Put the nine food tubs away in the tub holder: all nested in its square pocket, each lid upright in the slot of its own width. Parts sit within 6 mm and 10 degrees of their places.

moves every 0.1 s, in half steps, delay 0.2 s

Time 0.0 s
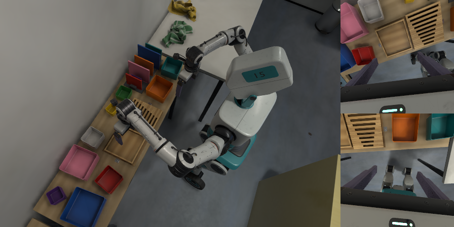C564 R549763414500600500560500580128e607709460 L479767346500600500560500580128e534712296

hold
R500494500 L500496500
R500482500e500482500 L500482500e500482500
R500466500e500464500 L500466500e500464500
R500456500e500456500 L500454500e500456502
R500448500e500456498 L500448500e501456504
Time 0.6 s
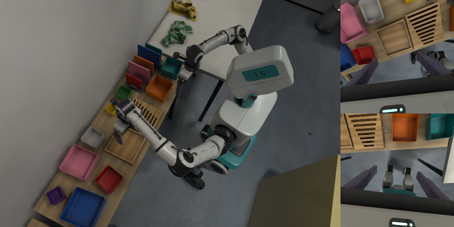C564 R549759414500600500560500580128e607705460 L479763346500600500559500580128e534708296

R500452500e500458498 L500452500e500456502
R500458500e500458500 L500458500e500458500
R500462500e500458500 L500460500e500460500
R500466500e500462502 L500466500e500462498
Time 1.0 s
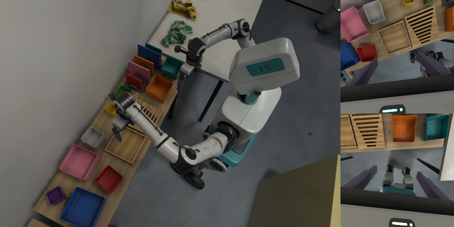C564 R549748414500600500560500580128e607695459 L479752346500600500560500580128e534698297

R500476500e499466504 L500476500e499468496
hold
hold
hold
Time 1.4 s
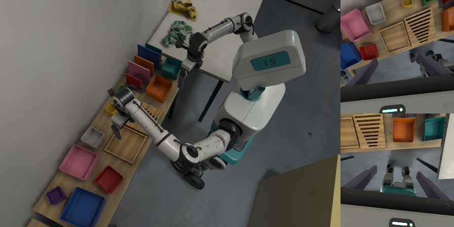C564 R549743414500600500560500580128e607688460 L479746346500600500560500580128e534691296

L500498500
hold
R502500502
R511504512
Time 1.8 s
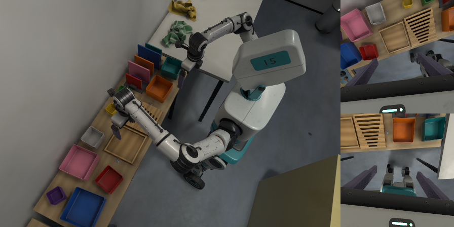C564 R549743414500600500560500580128e607689460 L479747346500600500560500580128e534692296

R522508526500500502500
R536512541
R547518555502500502500
R556524568503500503500e561504566
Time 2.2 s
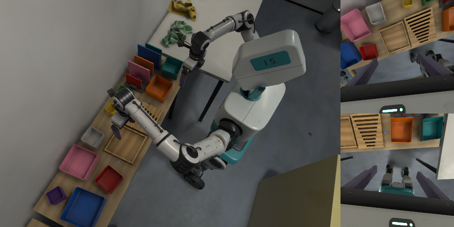C564 R554745419499600500560500580128e611689467 L479747346500600500560500580128e534692296

R564526576503500503500
R568524577505500503500
R566526578
R566526578502500502500e581526554
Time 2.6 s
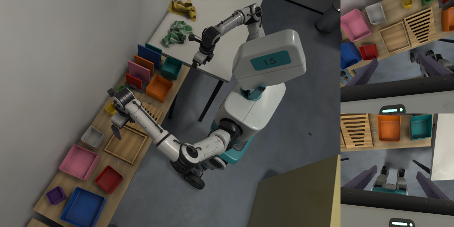C564 R567750435495600503559501580128e627692482 L479747346500600500560500580128e534692296

R566526578502500502500e588528548
R566526578505500503500
R566526578505500503500
R566526578504500501500
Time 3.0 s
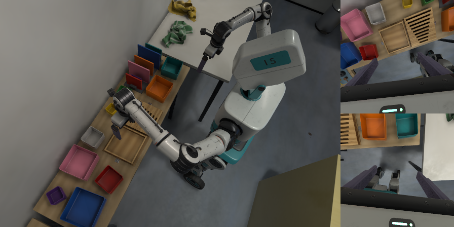C564 R582756453492600505559501581128e647699494 L479747346500600500560500580128e534692296

R566526578504500501500
R566526578504500501500
R566526578503502503500e597556504
R564526578503502503500e597558495
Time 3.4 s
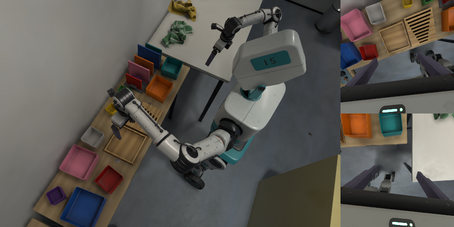C564 R596762471490599507559500581128e668712500 L479747346500600500560500580128e534692296

R566524578505500503500e589560487
R566526578504500501500
R561524575504500501500
R556522568504500501500
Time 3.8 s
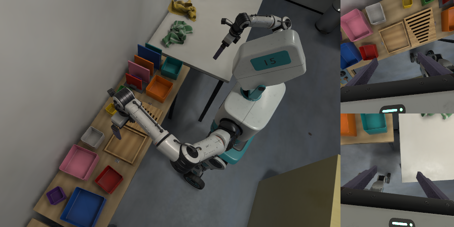C564 R611768488486599509559501580128e690726498 L479747346500600500560500580128e534692296

R547518555504500501500
R533512540502502502500
R520508526502502502500
R509504512
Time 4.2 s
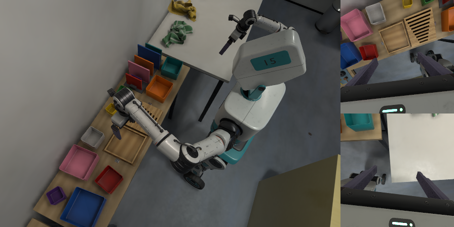C564 R621773500485598510560501580128e701735492 L479747346500600500560500580128e534692296

hold
hold
hold
hold
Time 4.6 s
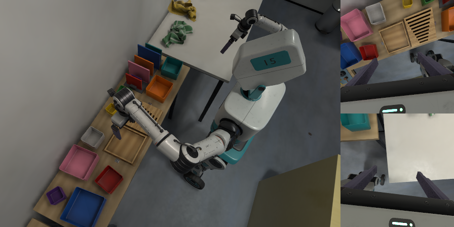C564 R622773502484598511560500580128e702736492 L479747346500600500560500580128e534692296

hold
L500500498
L500498492500498500500
L501498484500496502500
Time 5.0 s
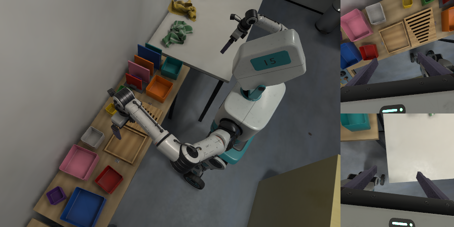C564 R622773502485598511560500580128e702736492 L479747346500600500560500580128e534692296

L503498475498494502500
L503498469498492502500e516498480
L505498464500492502500e520498477
L508498459500492502500e520502471
